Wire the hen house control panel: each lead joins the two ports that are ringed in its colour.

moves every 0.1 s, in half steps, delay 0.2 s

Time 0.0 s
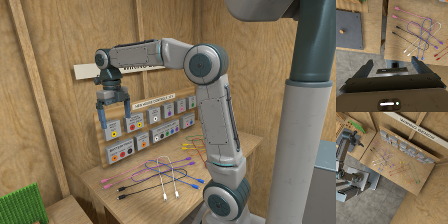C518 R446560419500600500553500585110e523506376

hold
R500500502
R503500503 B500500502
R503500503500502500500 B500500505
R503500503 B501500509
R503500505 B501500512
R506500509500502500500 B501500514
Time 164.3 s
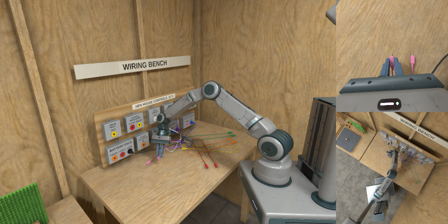C518 R482646499483587453406500533011e561545496

R592460561500520498500
R590458562500520500500
R588458564500524500500
R586458569500528500500
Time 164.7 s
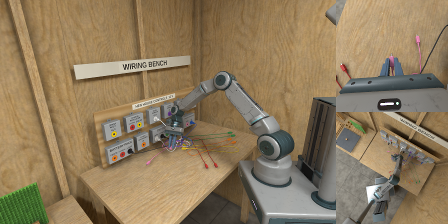C518 R500638512477587456412500547011e576535497

R581458574500532500500
R576458580500538500500
R571456585500546498500
R562458592500552498500
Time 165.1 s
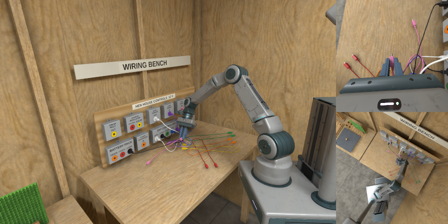C518 R517629526468586461423500564011e589529496

R553460596500556500500
R543462596500558500500
R536464592500560500500
R531466589502560500500
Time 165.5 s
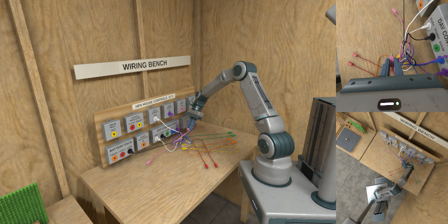C518 R528622542458587473446500584011e594526494

R529466590502560500500
R529466590500560500500
R527468590500558500500
R527468590502558501500
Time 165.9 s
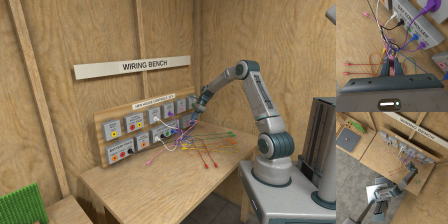C518 R535614563450587495490500600011e597525493

R527466590502560500500
R529466590502560500500
R528470588502560500500
R528484588502560500500
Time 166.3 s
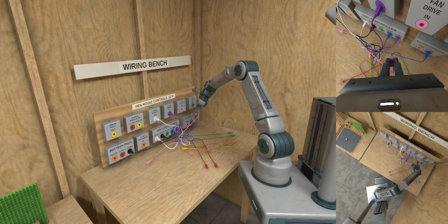C518 R540608579452587513526500596012e595525494

R527502584500556500500
R520546561500540500500
R511584536502522500500
R505606513502508500500
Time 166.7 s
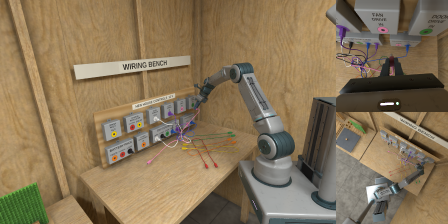C518 R546606598462587532566500576012e589530498

R500606506
R492600508
R482592517
R471578526500500500500
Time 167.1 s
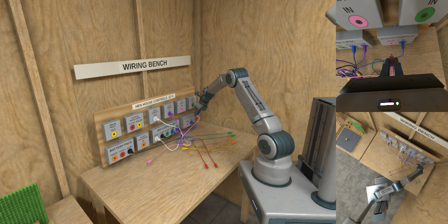C518 R546626601465587535570500571012e588538505

R466566529
R470550526
R479536522
R489518513
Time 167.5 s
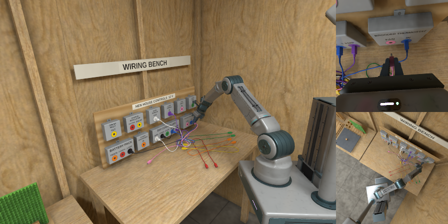C518 R541642606465587535570500571012e583549512

hold
hold
hold
hold
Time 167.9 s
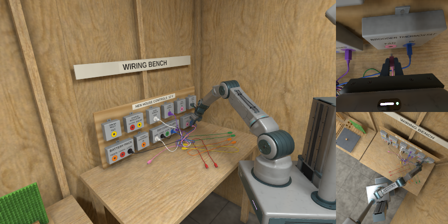C518 R539645608465587535570500571011e582552513

R499500502
R495500505
R494502508500500502500
R492500508
R492498510
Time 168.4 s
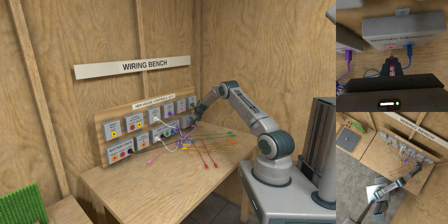C518 R538645609464587535570500571011e582553514

R490498509
R490502509
R492500508
R492500508
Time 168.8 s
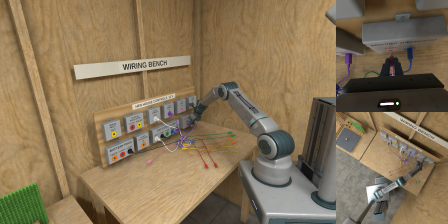C518 R536645611464586535570500571011e581555515

R492498510
R492500510
R490498511
R490498511
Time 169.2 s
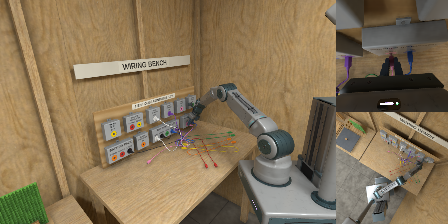C518 R535645613464587535570500571011e580558516

R489498513
R485498516
R484498518
R484498518
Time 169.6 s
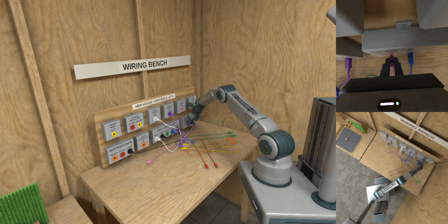C518 R534645613464587534570501572011e579560516

R482498519
R479498522
R499502502502500501500
R499502504
